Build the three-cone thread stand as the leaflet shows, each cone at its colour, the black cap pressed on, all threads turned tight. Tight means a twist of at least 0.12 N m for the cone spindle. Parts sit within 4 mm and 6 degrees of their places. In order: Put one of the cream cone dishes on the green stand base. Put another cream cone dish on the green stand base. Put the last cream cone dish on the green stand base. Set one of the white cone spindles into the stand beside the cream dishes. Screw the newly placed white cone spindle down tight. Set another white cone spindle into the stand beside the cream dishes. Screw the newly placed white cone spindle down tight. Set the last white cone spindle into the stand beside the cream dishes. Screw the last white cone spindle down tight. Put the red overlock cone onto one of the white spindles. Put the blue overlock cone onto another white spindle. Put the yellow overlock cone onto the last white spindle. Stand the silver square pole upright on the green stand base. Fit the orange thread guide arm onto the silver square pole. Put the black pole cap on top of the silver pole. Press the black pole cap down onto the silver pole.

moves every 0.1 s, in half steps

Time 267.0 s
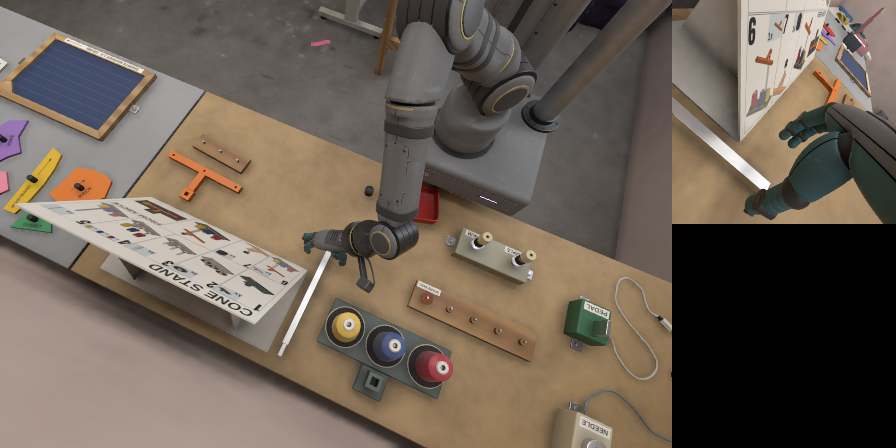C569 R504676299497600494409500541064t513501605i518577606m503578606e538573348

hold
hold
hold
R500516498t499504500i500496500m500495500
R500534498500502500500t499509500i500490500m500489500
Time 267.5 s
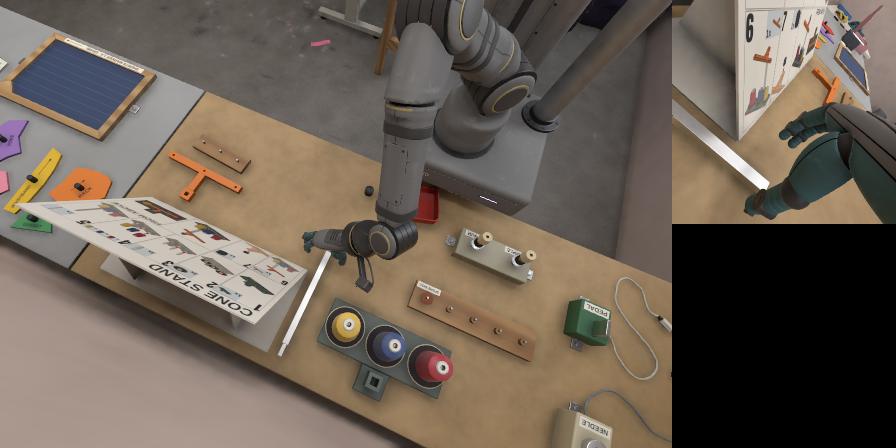C569 R504677300497600494409500542063t513501605i518576606m503577606e537573348

R500548498t500510500i500489500m500489500
R500550498t500510500i500489500m500488500
R500546500t500509500i500490500
R502536500t500509500i500494500m500494500
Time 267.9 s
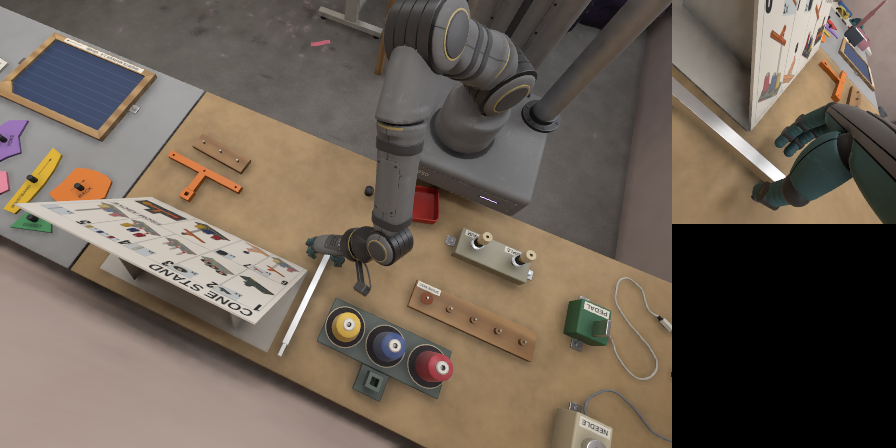C569 R505683299497600494409500543041t513511605i518565606m503565606e534578344

R500524500t500499499i500498499m500498499
Rt501510498i499491498m500493498
Rt500502500i500498500m500497500
Rt500508499i500496500m500498500
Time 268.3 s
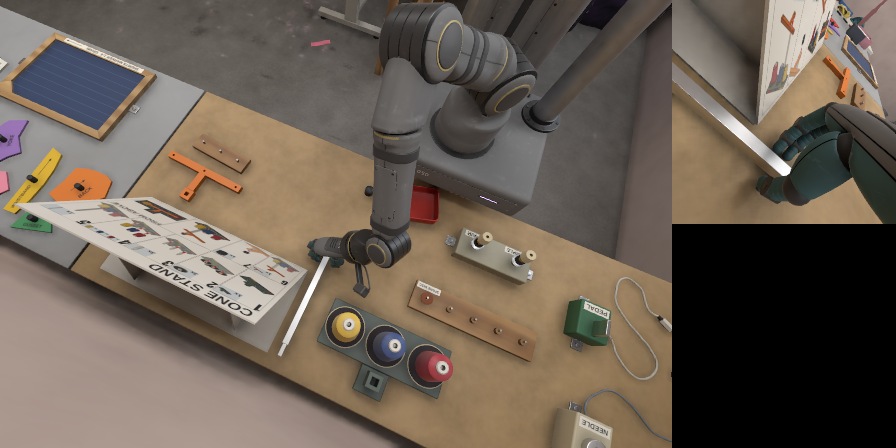C569 R505687299497600494410500543025t513520604i517556605m503558605e533580343

Rt501520494i500489496m500493498
Rt500502500i500499500m500499500
Rt500500501i500498501m500496500
Rt499492502i500505502m500498501
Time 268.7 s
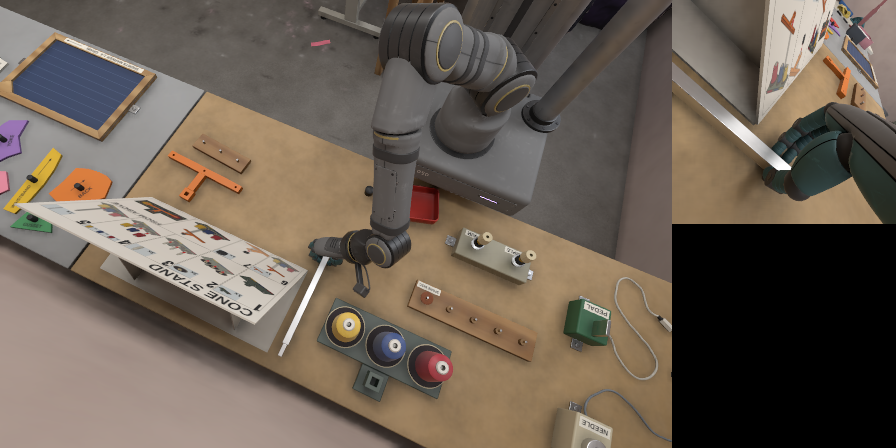C569 R505687299497600494410500543016t513526603i518554605m503555605e533580343

Rm500496501
Rm500496500
Rm500495500
Rm500495500
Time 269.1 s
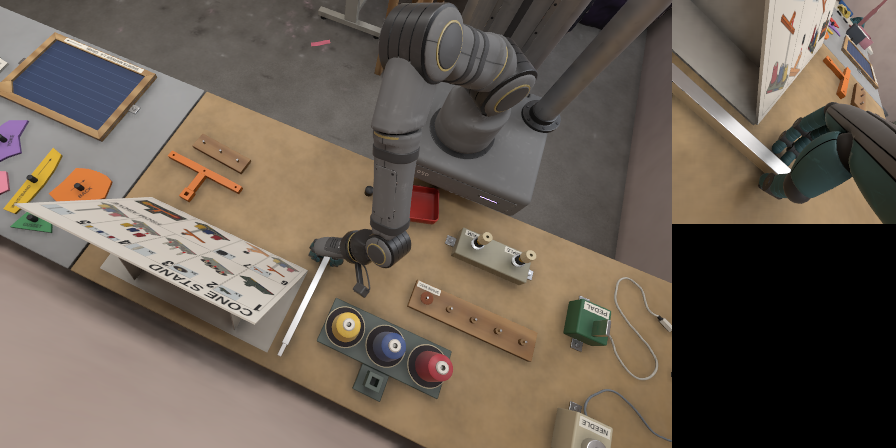C569 R505687299497600494409500543020t512521604i518557606m503551605e533580343

Rm500495500
Rm500495500
Rm500494500
Rt501505499i500496499m500499499
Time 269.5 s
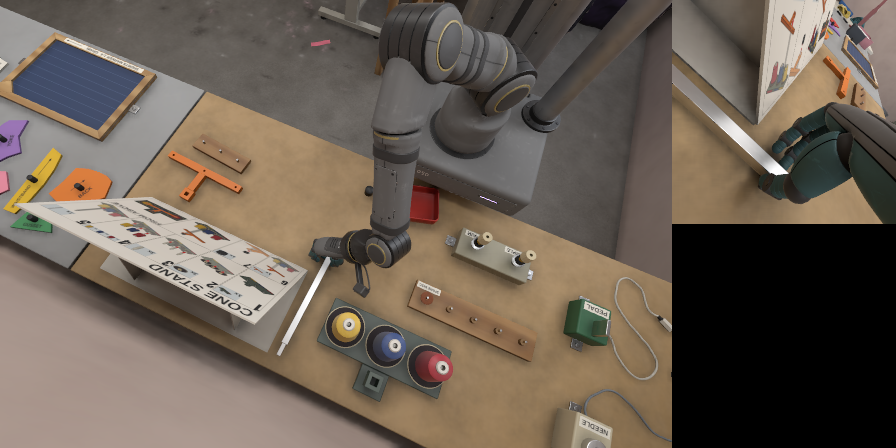C569 R505687299497600494409500543018t512520604i518557606m503545606e533580343

Rt501513497i500491498m500498498
Rt502521494i499487496m501496496
R503500512500498500500t502519494i499489496m501493496
R511498533500496500500i500492497m501489495
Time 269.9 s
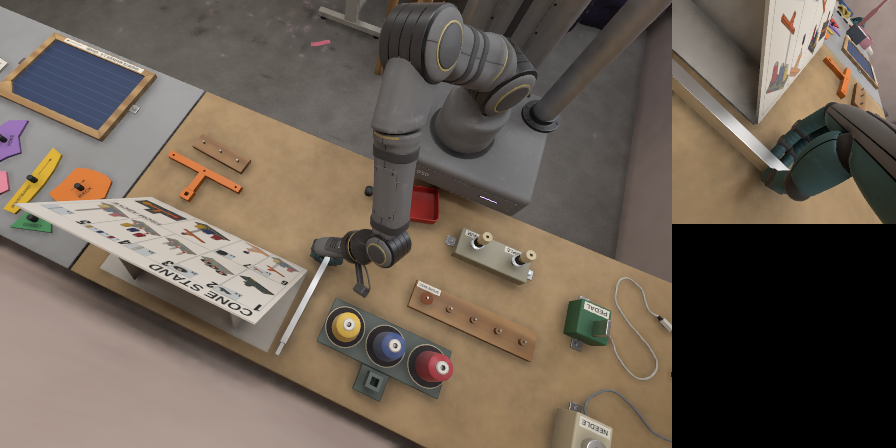C569 R505687299497600494409500542009t513526603i517549604m503548606e533580343

R516498556500490500500e507474531
R517498570500484500500e510468541
R510500579500478500500t500516495e511464547
R503500583500476500500e515464550
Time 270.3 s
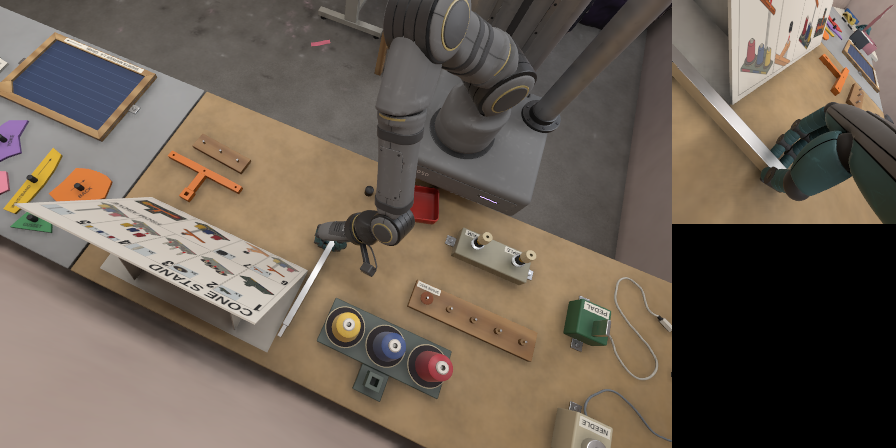C569 R507687309497600493406500535009t514526604i518548603m504546606e535575349

R497500584500474500500e515466550
R491500584500472500500e515468552
R485498581500474500500e513474552
R484500573500476498500
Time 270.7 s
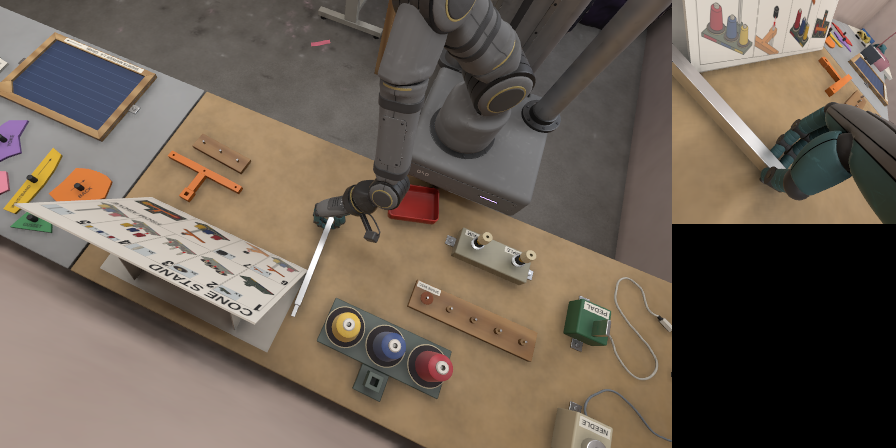C569 R506687321498600493403499522009t514526604i518548603m504546606e537570357

R486500557500482498500
hold
hold
hold
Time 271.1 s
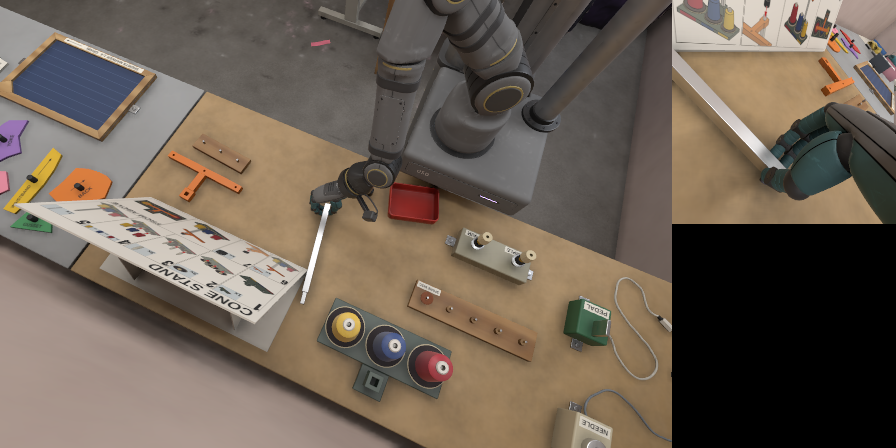C569 R504687330499600493401500513009t514526604i518548603m504546606e538568362

hold
hold
Rt499509498i499497499m500495498
Rt501500500i500499500m500499500
R500498500500502500500t500499500i500501500m500501500
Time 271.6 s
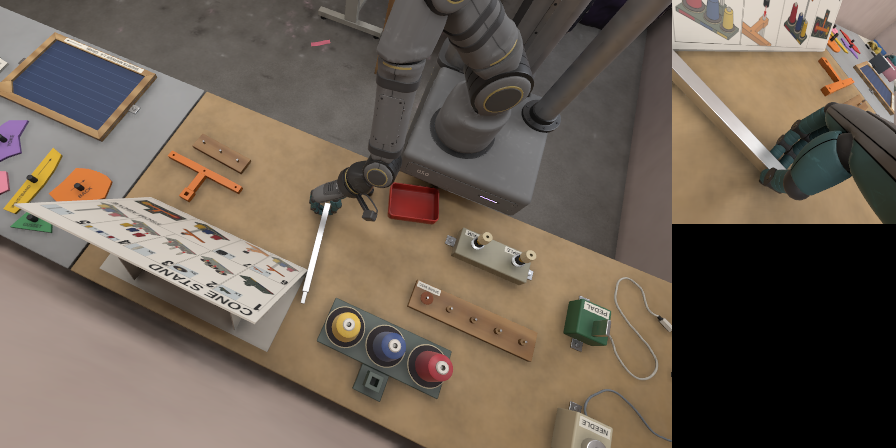C569 R504687330499600493401500513011t514524604i518548604m503547606e538568362

R498498498502502500500t500499500i501502500m500502500
R494496479508504501500t500499500i500503500m500503500
R491496457514504499500t500498499i500503500m500503499
R487498436518506498500t500494500i500508501m500510499
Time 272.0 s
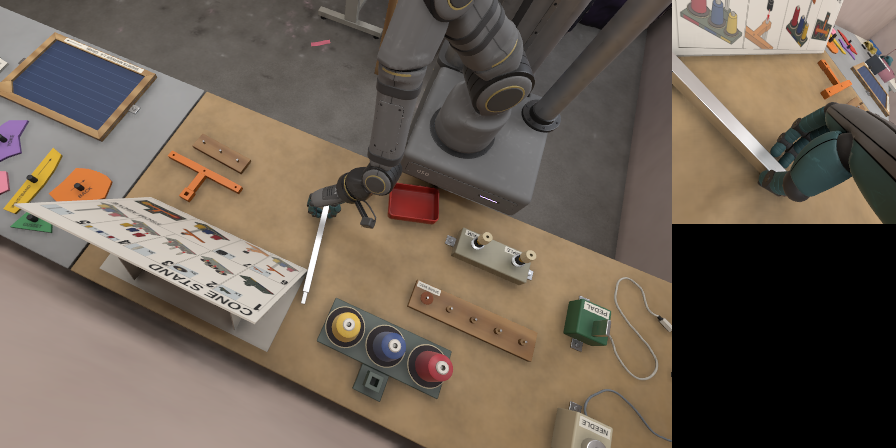C569 R503687327499600497401499515016t514522604i518551604m503550605e538569359

R486500426523506496500t499495500m500511499
R486500424525508495500t499497500i500506501m500509500
R486502422525508495500t499500500
R488504424523508494500e479546450
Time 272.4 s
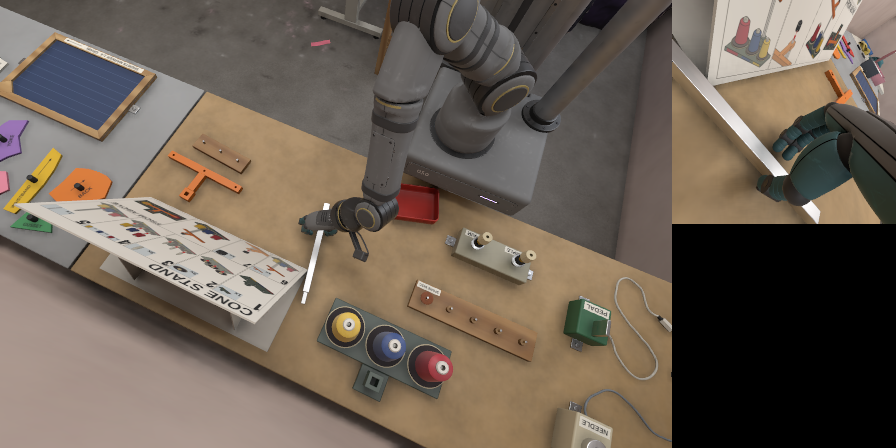C569 R501687315502599511402500519028t513519604i518558605m503560605e536573350

R488506426523506496500i500501500
R489506434521506496500
R490506445517506496500
R494504461510504497500
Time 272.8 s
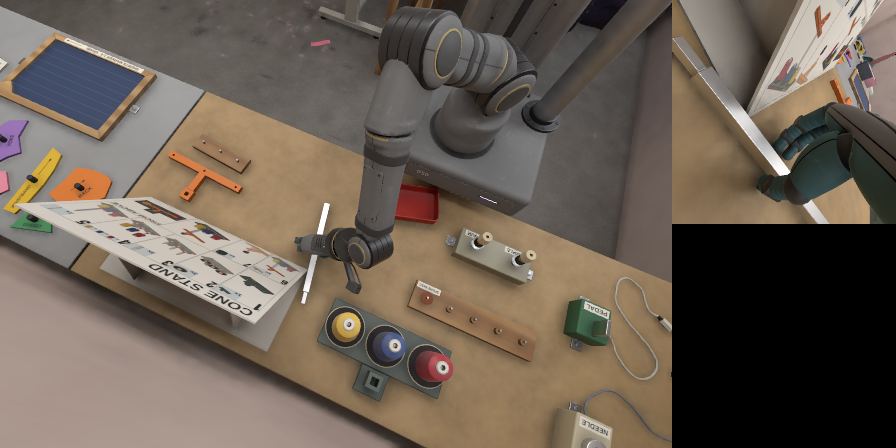C569 R499688305505598522403500523028t513519604i518559605m503560605e533581342

R496502479506502499500
Ri500501501
hold
hold
Ri500502501
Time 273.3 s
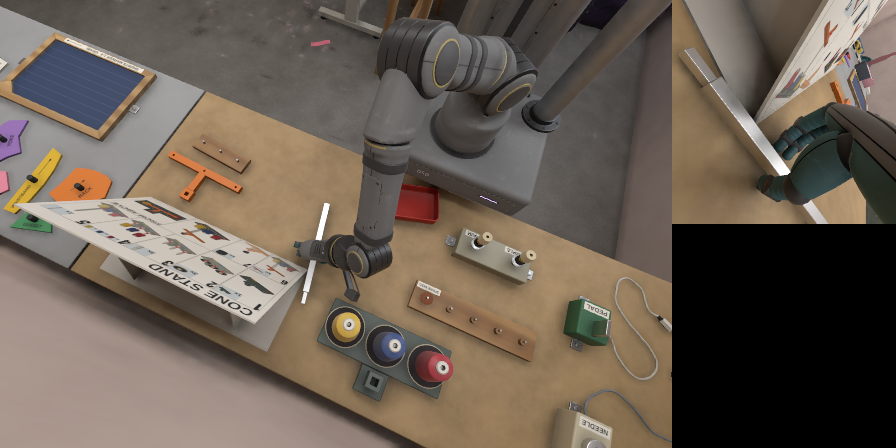C569 R499688303505597524403499523027t513519604i518558605m503560605e533583340

Rt500504500i500496500m500495500
hold
Rt500504500i500495500m500495500
Rt500504500i500494500m500495500
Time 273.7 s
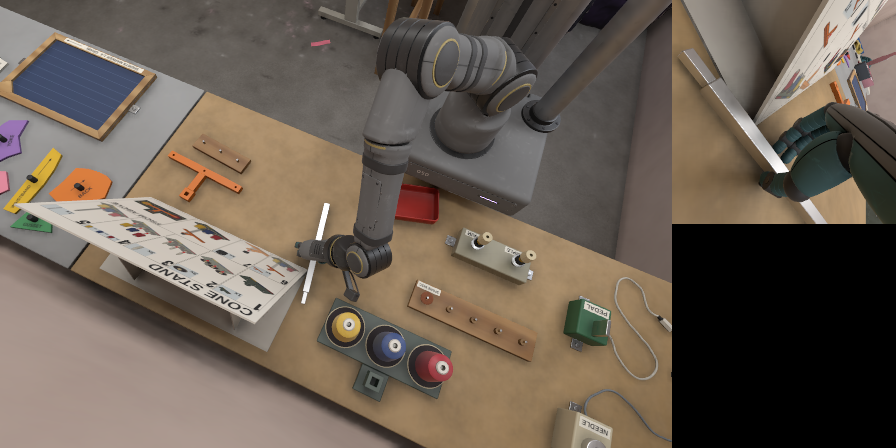C569 R499688303505597523403499523020t513523604i517556606m503555605e533583340

Rm500495500
Rt500503500i500493499m500495500
Rt500503500i501493499m500495500
Rt500503500i501493499m500495500
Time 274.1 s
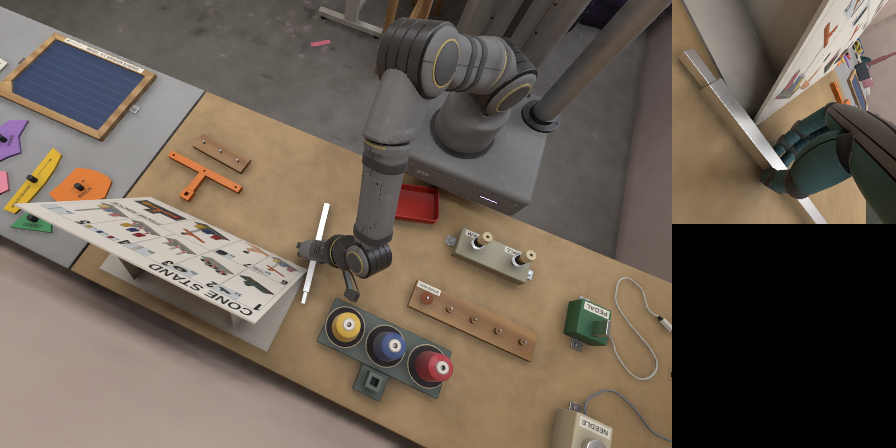C569 R499688303505597523403499523012t513526604i518550605m503550606e533583340

Rt500499500m500500499
Rt500501500i500499500m500499500
Rt501509497i499496498m500497498
Rt501517494i499491496m500494497
Rt502521493i499488495m500492497
hold
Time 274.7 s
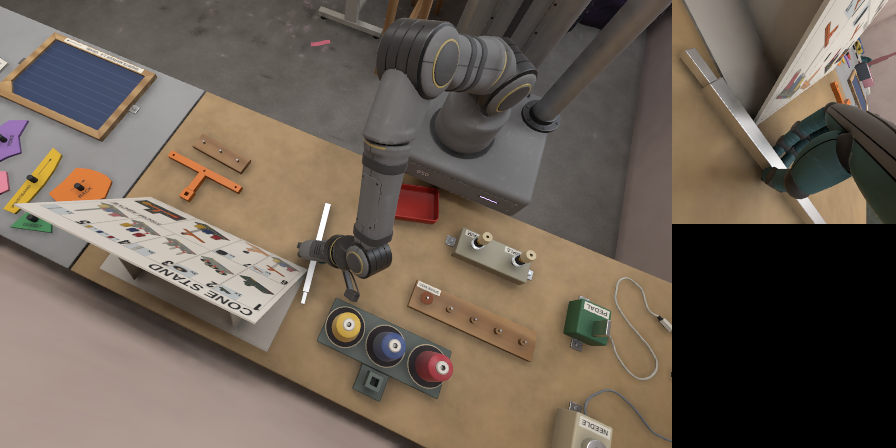C569 R499688303505597523403499523009t513527604i518549605m503549605e533583340

R502494500m501493497
R502482500498500500500
R503466494494500501500t501515494i500490496
R505452486483502504500t500512496i500492497m500495497
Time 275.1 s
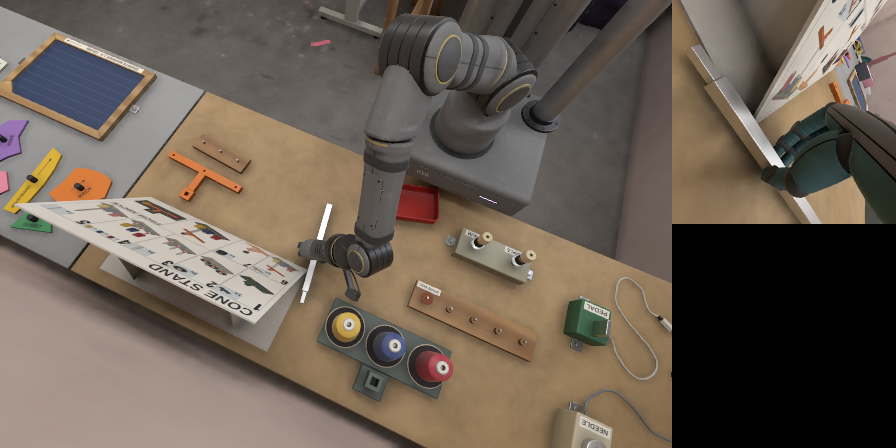C569 R499686303505597522403500523009t513528604i518549605m504549605e534581341

R511436475473504505500
R518420464463504508500t501515495i499491497m500494497
R521406452457504509500t501517494i499490496m500493497
R522398444455506511500t501519493i499488495m500492497
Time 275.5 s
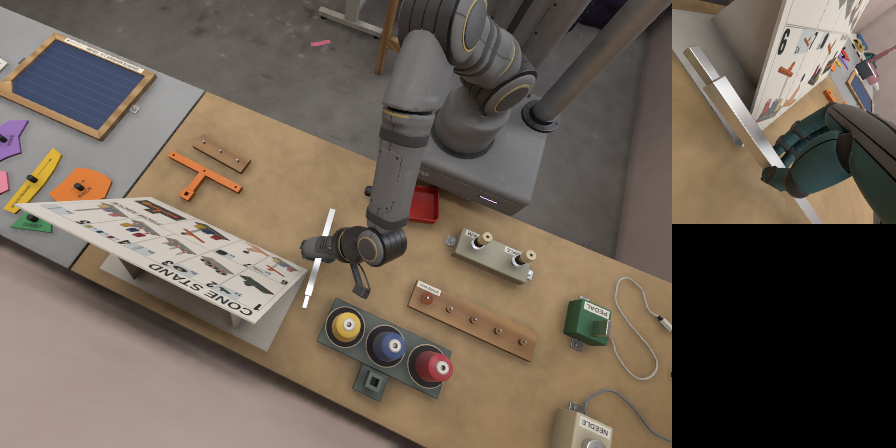C569 R501674297501600505403500525009t513527604i518549605m503549605e539572346

R520392440454506513500
R521390436452506513500e557446532
R522390430452506513500
R522390426452506513500
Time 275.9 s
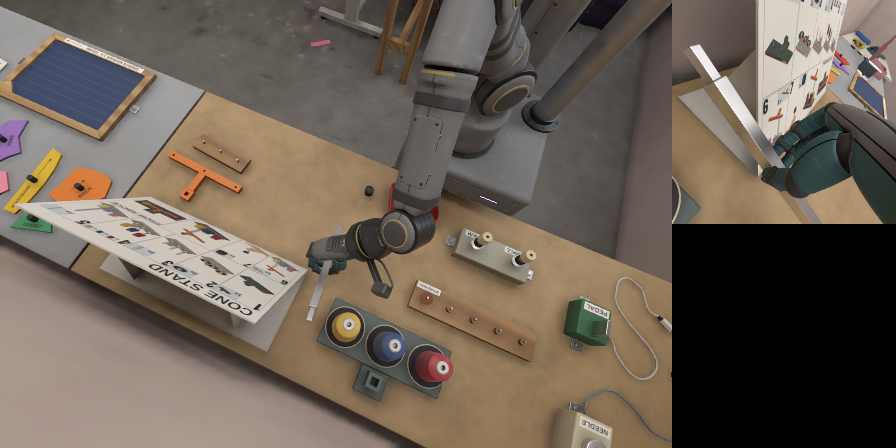C569 R504657286493597478404500528009t513527604i518548605m503549605e549563351

R522392422452506513500
R525394418454506513500
R525400414454506515500
R528406410454506515500
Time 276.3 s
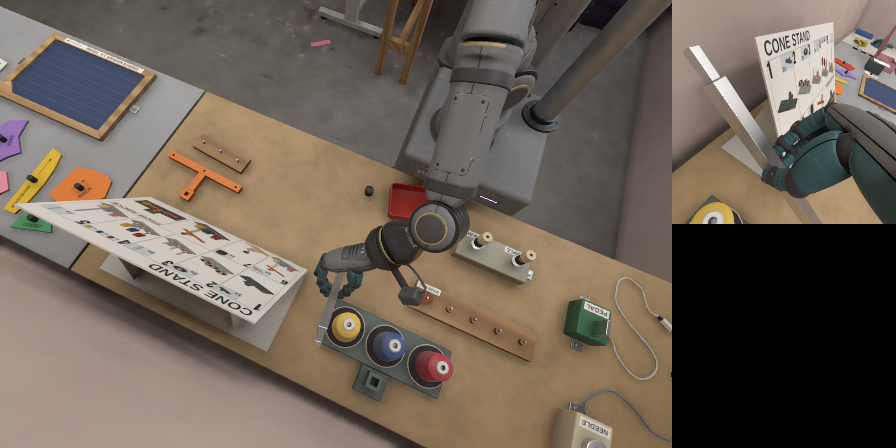C569 R507641274486589457405500531009t513527604i518548605m503549605e557558352

R530418411452506515500
R532430409452506517500
R536450411452506517500
R539472414454506517500
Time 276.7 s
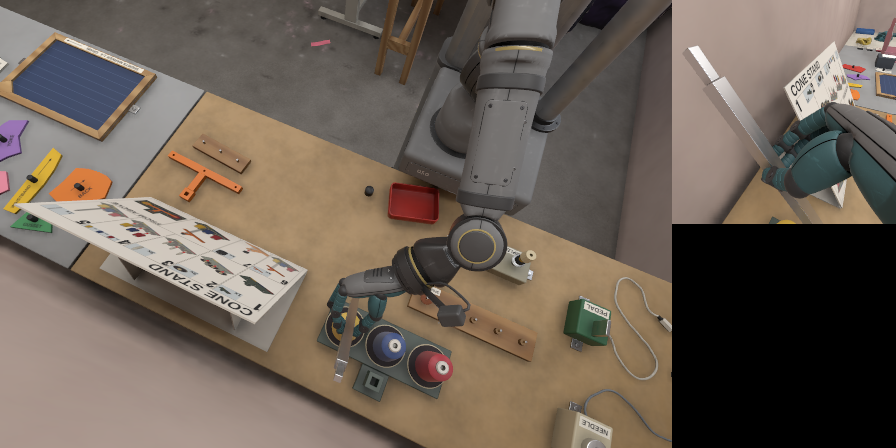C569 R512628259477574436406500535009t513527604i518548605m503549605e559559349

R545500420454506517500
R552528427454508517500
R557556438454508517500e469564412
R562582448456508517500e470580402
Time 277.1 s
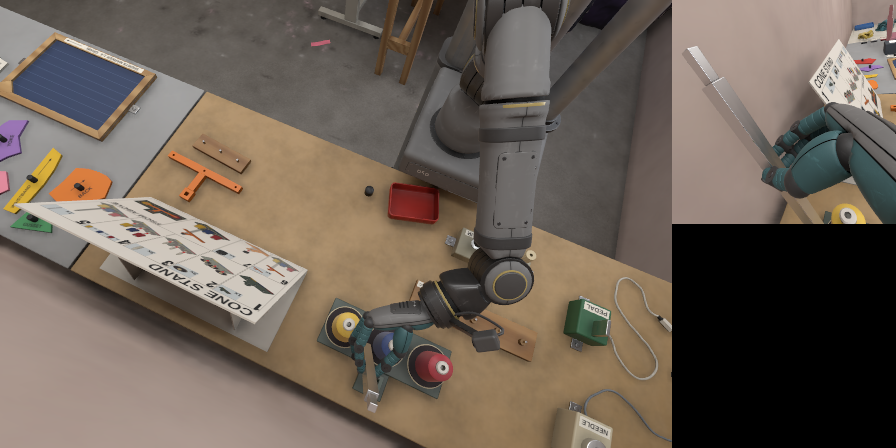C569 R520629244466550420408500539009t513527604i518548605m503549605e555565338

R558592462462506516500
R549586475468504513500t501513496i499493498m501494497
R536562486479502510500
R519536494
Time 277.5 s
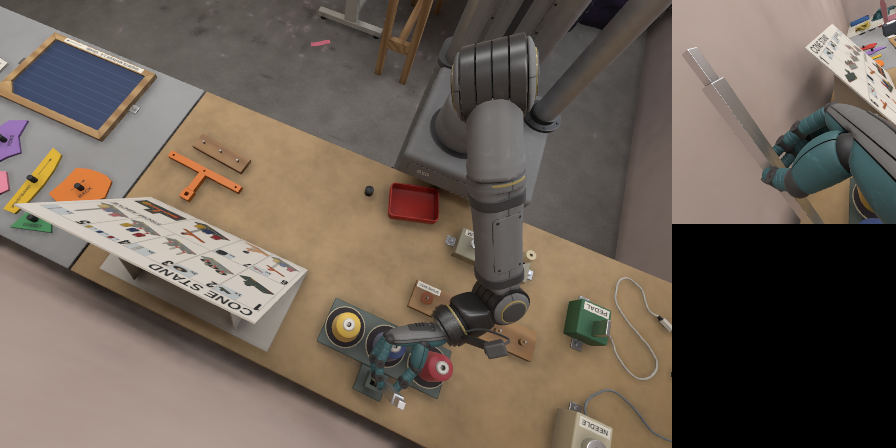C569 R528642239460532414409500542009t513527604i518549605m503549605e552578324

Ri499492497
R502504502498500500500
hold
hold
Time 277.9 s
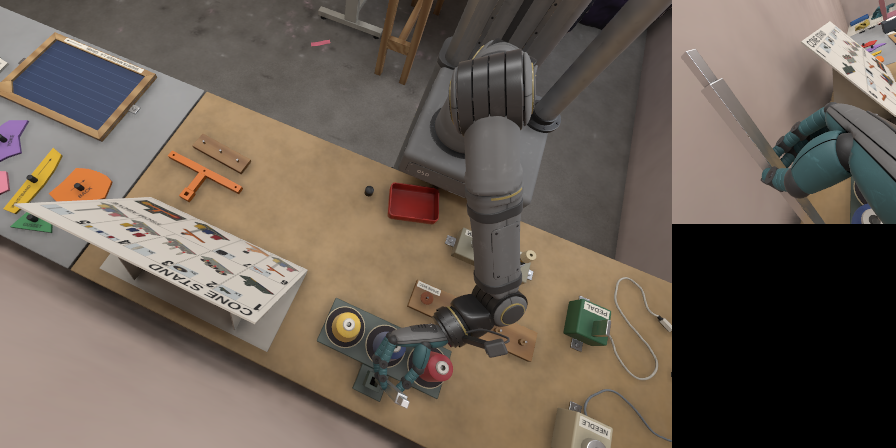C569 R529644238460529413409500542009t513527604i517548605m503548605e552579322

R496498500498498502500
R496500500493498505500
R494500499491496507500
R496502502491496507500
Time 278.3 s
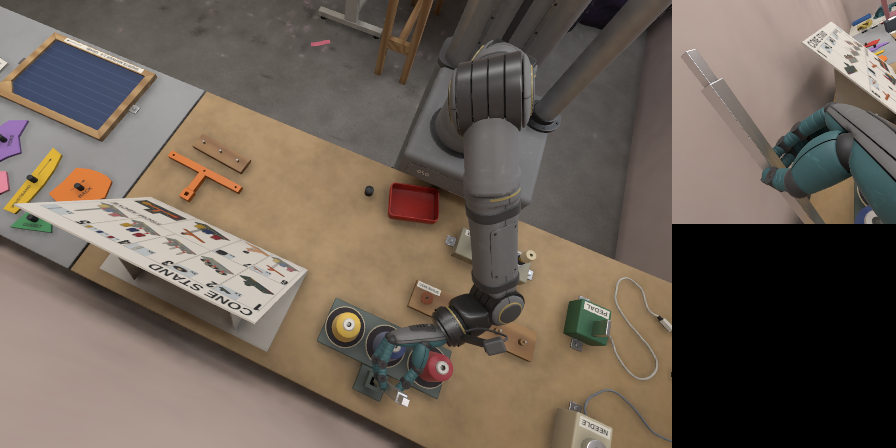C569 R529644238460526412409500541009t513527604i517548605m503548605e552580322

hold
hold
hold
hold
R498504500498502500500
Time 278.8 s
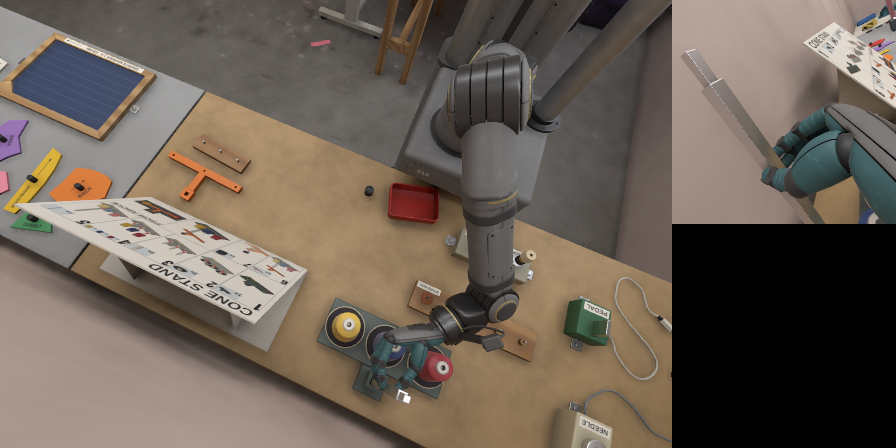C569 R529644238461523411408499540009t513527604i517548605m503548605e552580321

R496508500498502502500
R498512500
R498514500
R498516500t501516495i500492497
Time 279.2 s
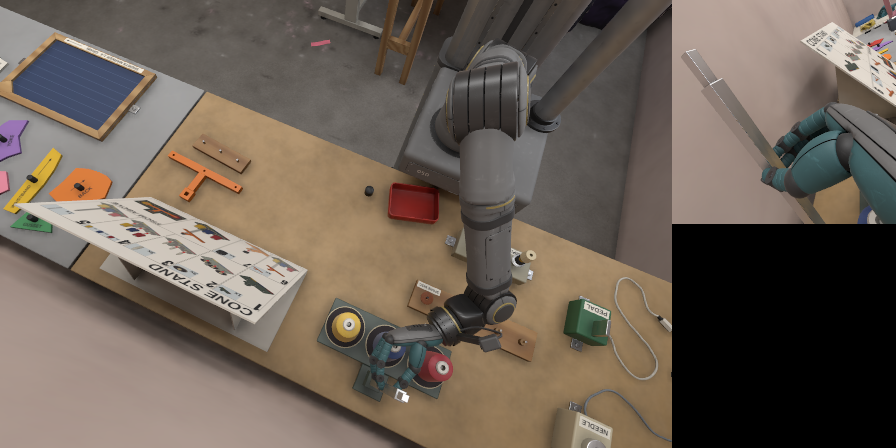C569 R528646238460522411409498541009t513527604i517548605m503548605e552582320

R498516500t502518494i500490496m501493497
Rt502519492i500489495
R500506502
Rt501519493
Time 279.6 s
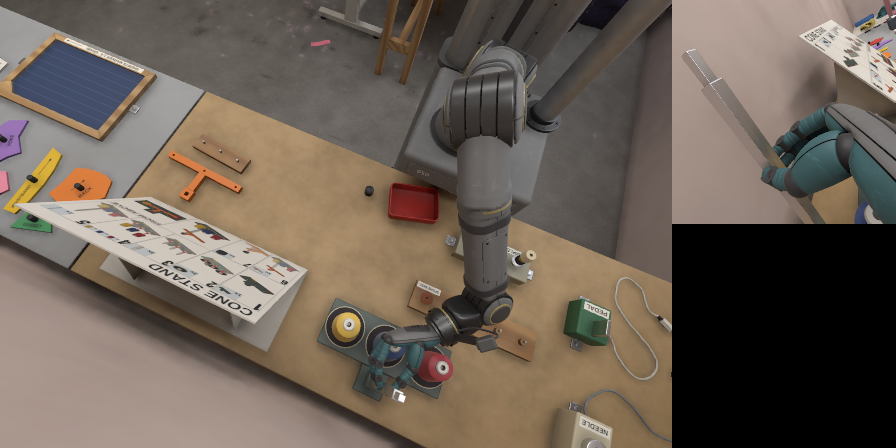C569 R528648238460522411409498541009t513527604i518548605m504549605e552584319

hold
hold
R498508500
R498520500
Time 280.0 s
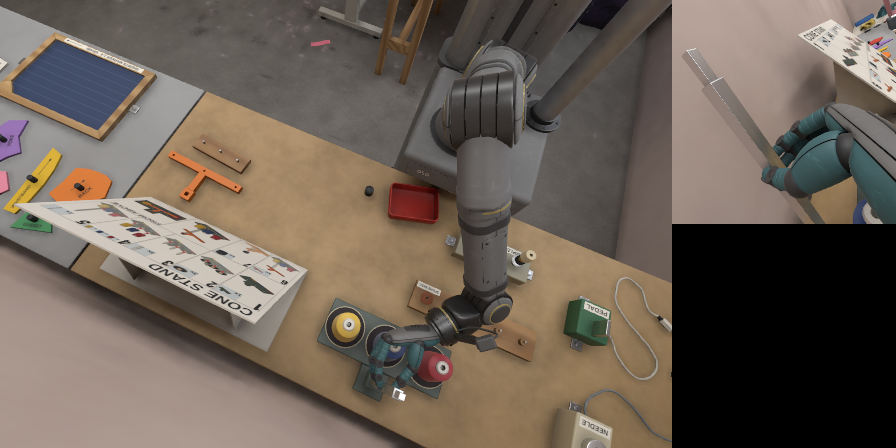C569 R528649238460522411409498541009t513527604i518548605m504549605e552584319

R500528500
R500532500
R500528502
R498522500
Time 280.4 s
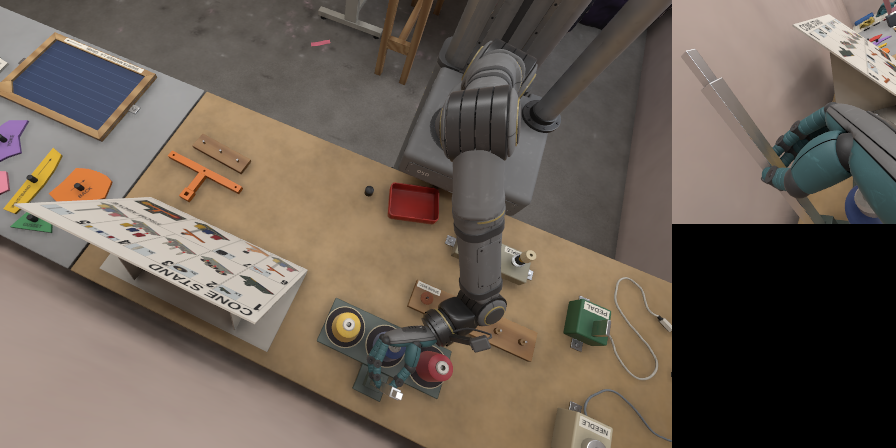C569 R528653238460522411409498541009t513527604i518548605m504549605e552587317

hold
R498506500
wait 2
Rt501514495i499492497m500494497
Rt500505499i500497499m500498499
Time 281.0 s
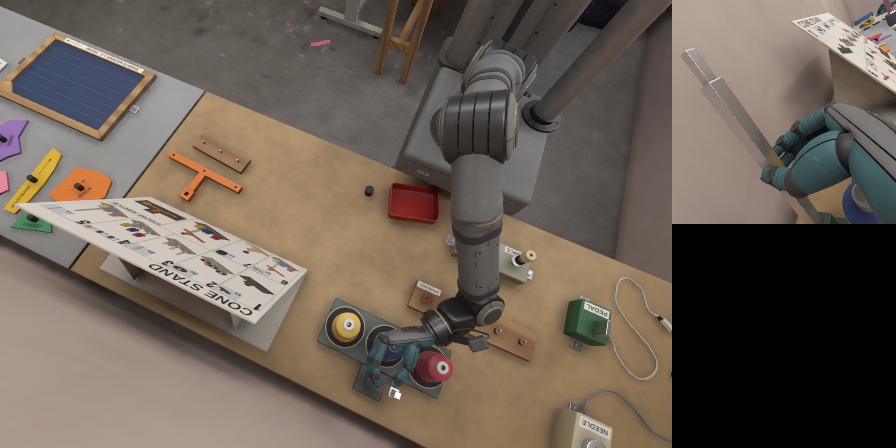C569 R528655238460522411409498541009t514527604i518549605m504549605e552588317

Rt500499500i500501500m500501500
Rt500499500i500501500m500501500
R500502502t499498500i500502500m500502500
R501500506t499498500i500502500m500503500
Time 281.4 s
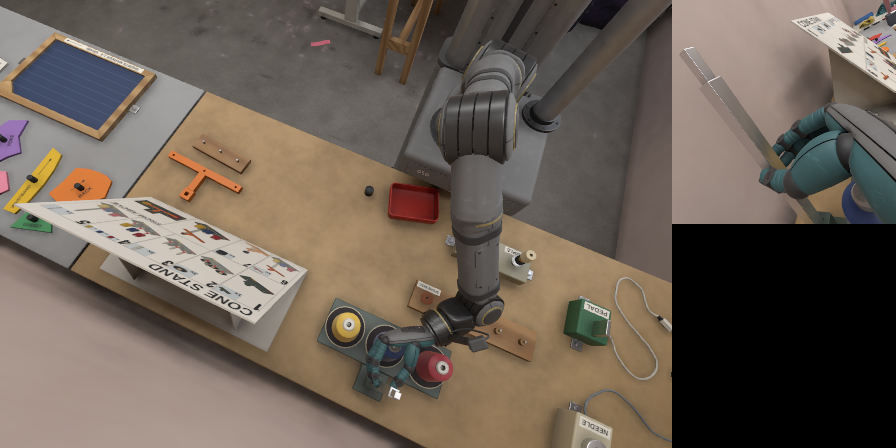C569 R528655238460522411409498541013t514525604i518551605m504550605e552588317

R508494523t499495500i500506500m500507500
R514482540t499490500i500512500m500512500
R505452545502500498500m500511500
R487428545506500497500t500494500
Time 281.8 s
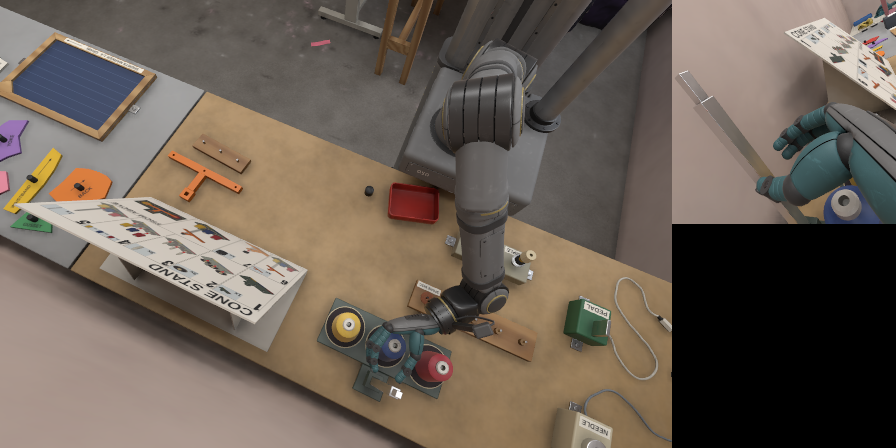C569 R530651244460523411409498540033t513516604i518561605m504562605e552584319

R458430556515502492500i500503500e494416578
R430454575523502488500e491420589
R412484589530502487500e491432589
R405506597532502485500e495442584
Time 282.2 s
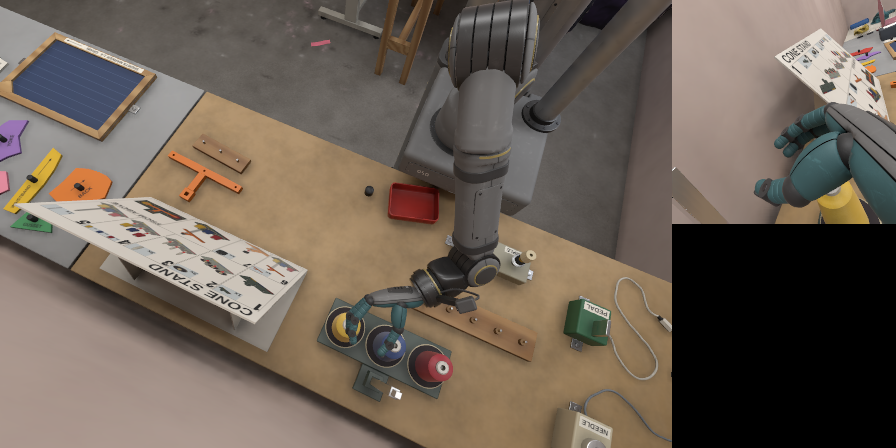C569 R521644253461534414409499541036t513515604i518563605m504564605e550571332

R401516600534504485500e500452576
R401520600534504483500e503460571
R401522600534504483500
R401522600534504483500
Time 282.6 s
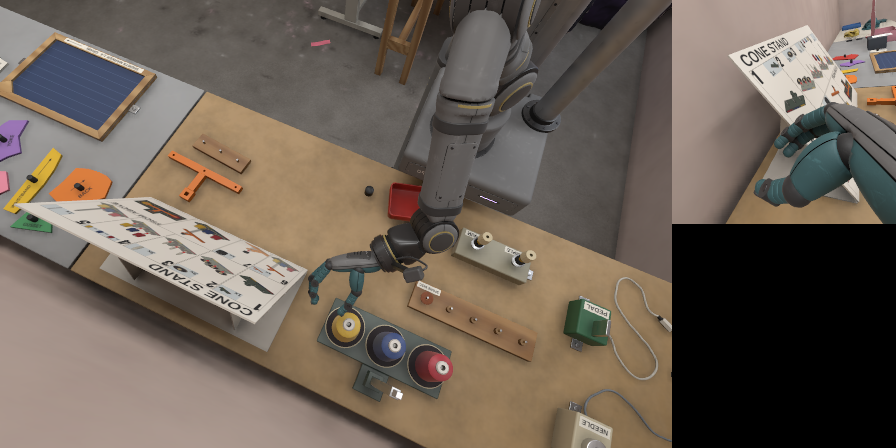C569 R503648272464554424409499542036t513515604i518563605m504564605e550564344

R401522600534504483500
R401522598534502483500
R399522598532502483500
R399522598532502483500
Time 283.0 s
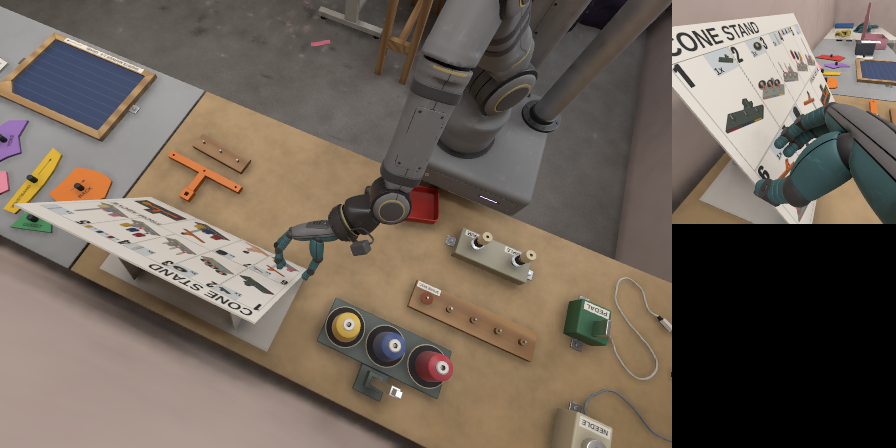C569 R488653288469571436410499544036t513515604i518563605m504564605e551561351

R399522598532504483500
R401522598532504485500
R401522598532502483500e472514515
R401524598532502483500e466520513
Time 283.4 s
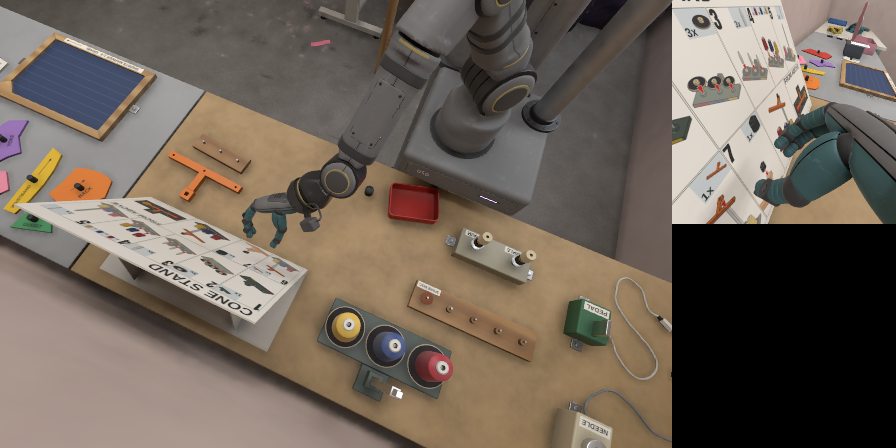C569 R472657305475583451411500545036t513515604i518563605m504564605e548562354

R399524598534502483500e461526510
R399524596534502483500e455532509
R399522596534502483500e446538516
R399524596532502483500
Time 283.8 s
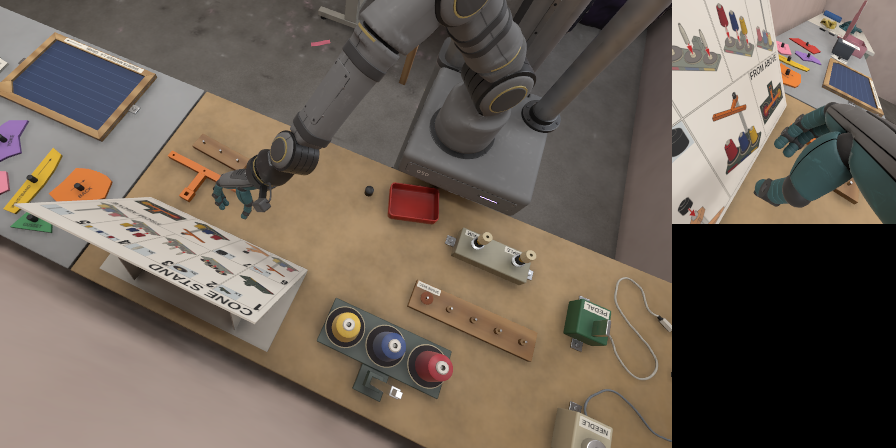C569 R458660319482592465411500546036t513515604i518563605m504564605e541567356

R401524596532502483500
R401526596532502483500
R401524596534502483500
R402528594532500483500
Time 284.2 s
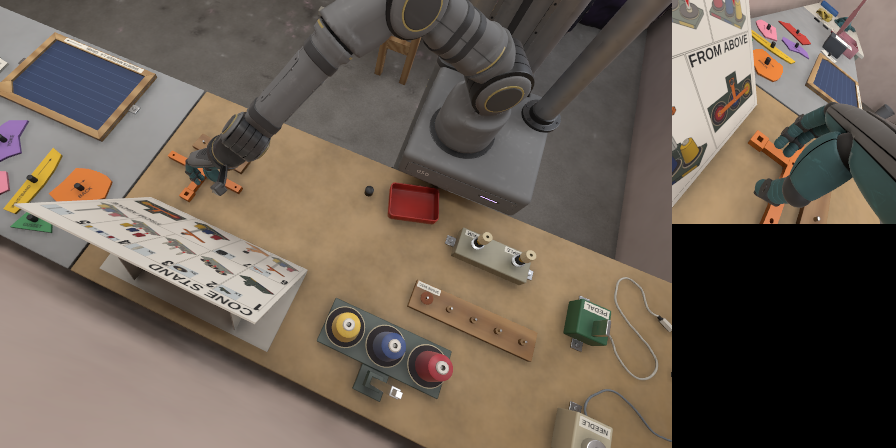C569 R440665337491598485412500548036t513515604i518563605m504564605e530577361

R408538589530500483500
R419552580526502485500
R444560558519502490500
R466560535513500495500
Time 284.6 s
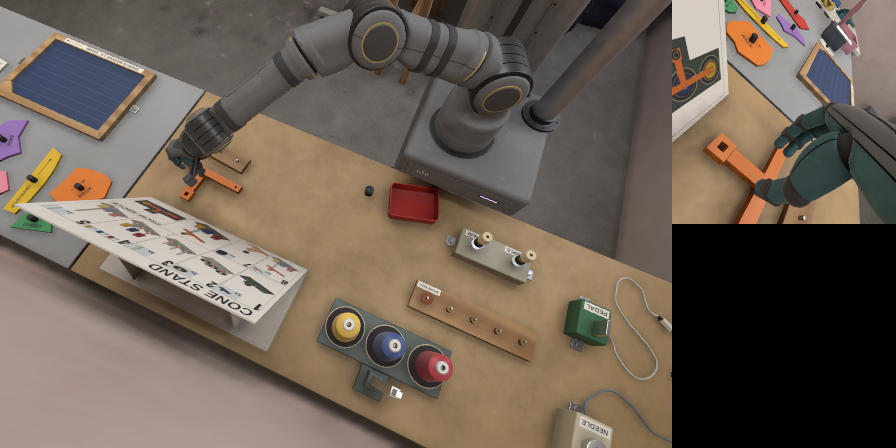C569 R428674350500600498413501548036t513515604i518563605m504564605e521593364

R486542515
hold
hold
hold
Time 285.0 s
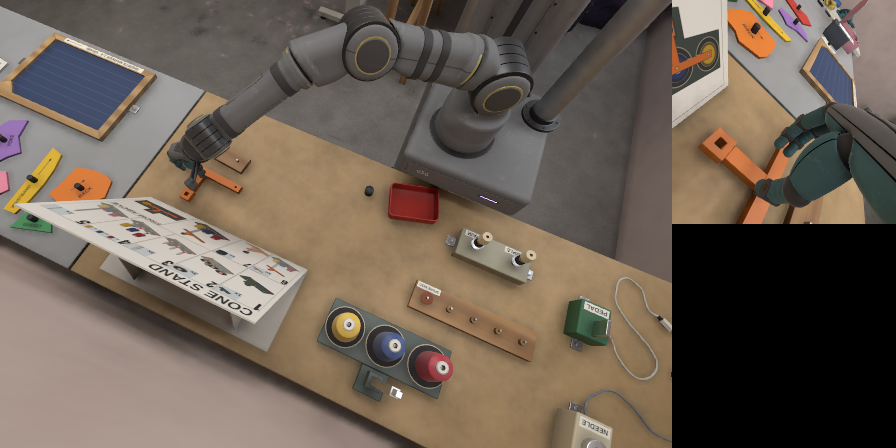C569 R427678351500600500412500548036t513515604i518563605m504564605e519598363

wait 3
R500498498
hold
hold
R500516496
R500532496
R500546496
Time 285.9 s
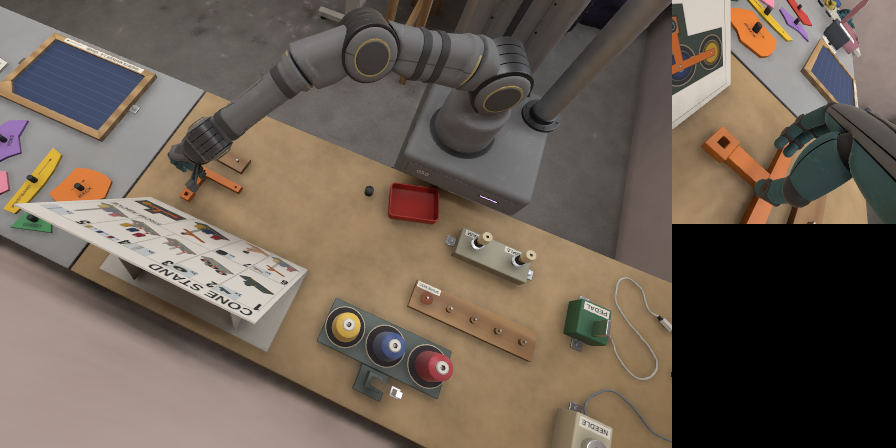C569 R427679351500600500412500548036t513515604i518563605m504564605e519600363

R500548496
R500542498
R500532498
R500520498
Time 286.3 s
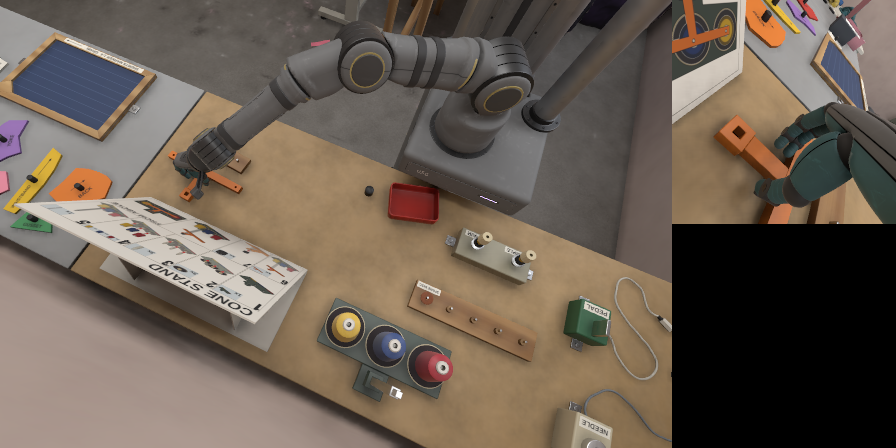C569 R427687350500600500412500548036t513515604i518563605m504564605e518604362

hold
hold
hold
R500500500t500504500i500498500m499497500
Rt500506500i500496500m499495500
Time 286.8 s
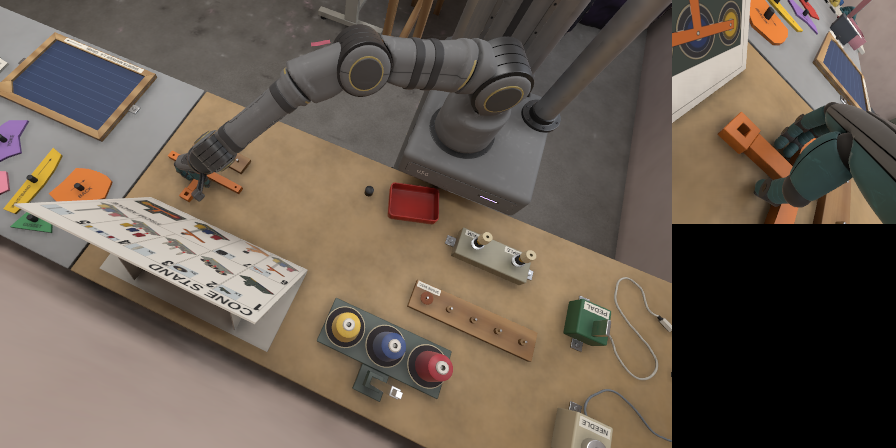C569 R427688350500600500412500548036t513515604i518563605m504564605e518605362

hold
Rt500505500i500496500m500495500
Rt500504500i500496500m500495500
Rt500504500i500496500m500495500
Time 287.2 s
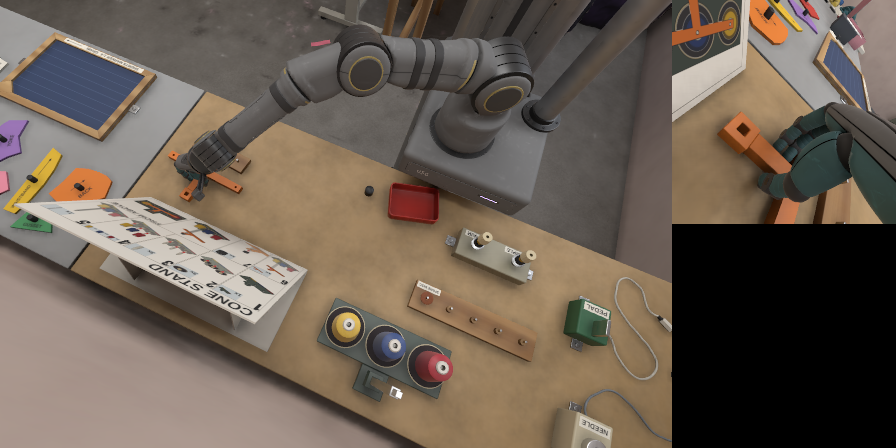C569 R427688350500600500412500548023t513522604i518558605m503557605e518605362

Rt500504500i500496500m500495500
Rt500504500i500496500m500495500
Rt500504500i500496500m500495500
Rt500499500i500496500m500499500
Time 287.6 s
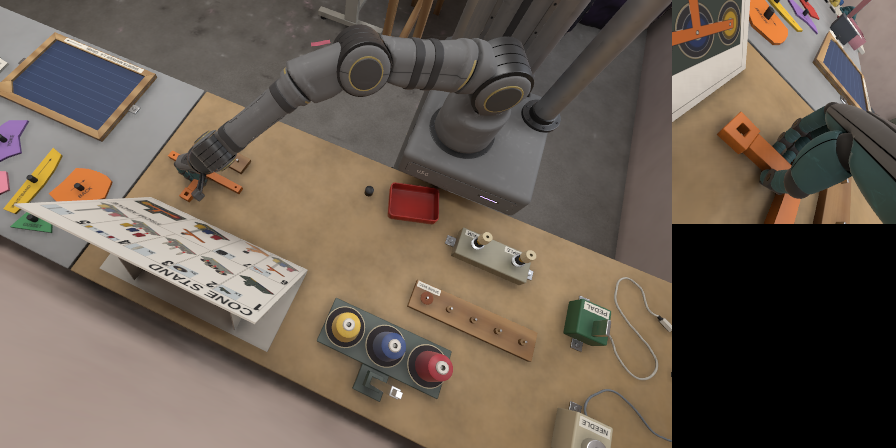C569 R426688350500600500412500548016t513525605i518553605m503553606e518605362

Ri500495500
Rt500505499i500499500m500497499
Rt501512497i499497498m501495498
Rt501517495i499494497m501494497
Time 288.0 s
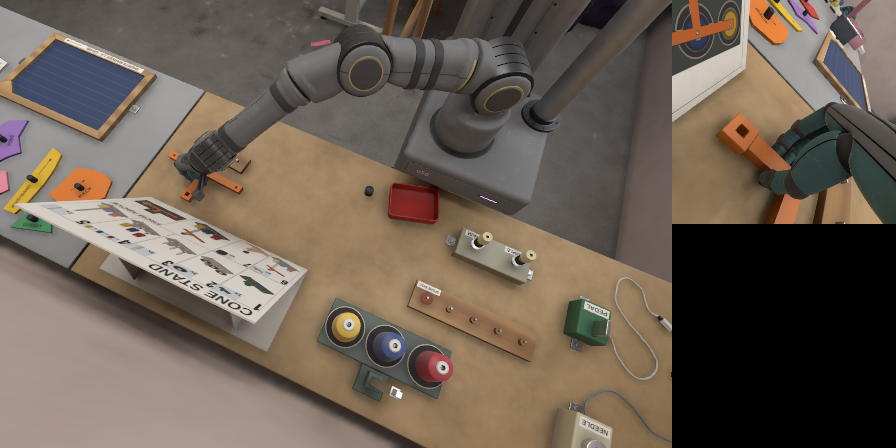C569 R427688350500600500412500548015t513524605i518552605m503552606e518605362

R500498500
R500488500i500493498m500494498
R500474500
R502456498
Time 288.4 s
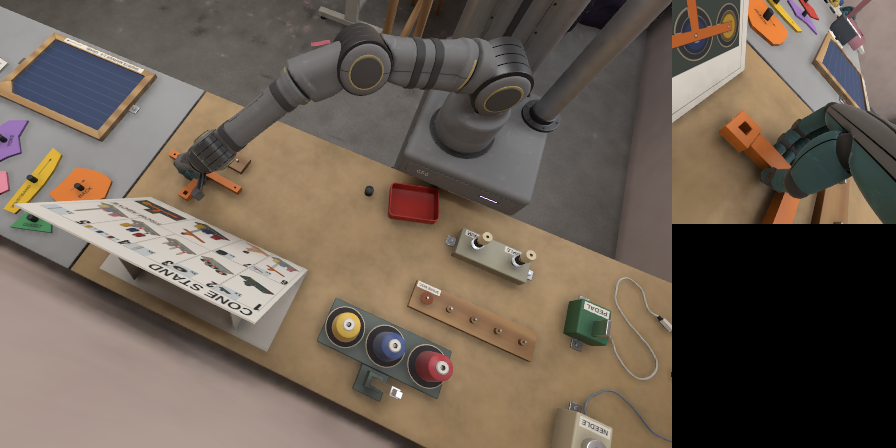C569 R427687350500600500412500548013t513526604i518552605m503552606e518605362

R500442498
R502438498
R500442500
R500458500
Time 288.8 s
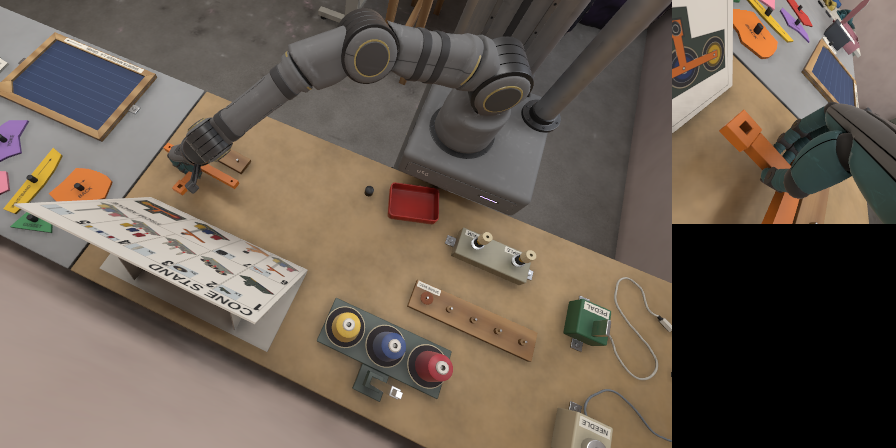C569 R427678350500600500412500548013t513526604i518552605m503552606e519599363

hold
hold
hold
hold
